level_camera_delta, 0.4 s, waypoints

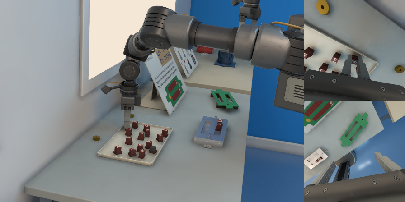R 431 228 1715, 0 100 0, 60 0 80, 110. L -53 533 1340, 0 100 0, -2 0 100, 15. Camera 561, 2 31 95, 100 -7 0

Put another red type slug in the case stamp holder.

R500500500500500500500 L507470500500501500495
